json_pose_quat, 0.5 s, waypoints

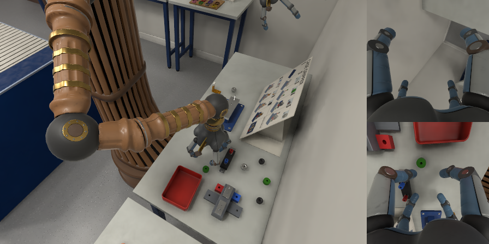R 543 -251 63, 0 0 -100, -66 75 0, 85, tips 0 -51 179, 53 0 179, 0 53 178, -52 0 179. L 612 536 357, 52 49 -70, -40 -59 -70, 195, tips 0 110 179, 110 0 179, 0 -110 179, -110 0 179. Base. Camera 654 -721 845, -27 57 -78, 90 43 0
{"right": {"position": [0.543, -0.251, 0.063], "rotation": [0.000, 0.350, -0.937, 0.000], "gripper": 0.085, "thumb": [0.000, -0.051, 0.179], "index": [0.053, 0.000, 0.179], "middle": [0.000, 0.053, 0.178], "ring": [-0.052, 0.000, 0.179]}, "left": {"position": [0.612, 0.536, 0.357], "rotation": [0.341, -0.872, 0.301, -0.182], "gripper": 0.195, "thumb": [0.000, 0.110, 0.179], "index": [0.110, 0.000, 0.179], "middle": [0.000, -0.110, 0.179], "ring": [-0.110, 0.000, 0.179]}, "base": [0.000, 0.000, 0.000]}

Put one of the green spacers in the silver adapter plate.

{"right": {"position": [0.547, -0.263, 0.063], "gripper": 0.046, "thumb": [0.000, -0.033, 0.179], "index": [0.031, 0.000, 0.179], "middle": [0.000, 0.032, 0.178], "ring": [-0.030, 0.000, 0.179]}, "left": {"position": [0.612, 0.535, 0.358], "rotation": [0.339, -0.872, 0.300, -0.185]}}
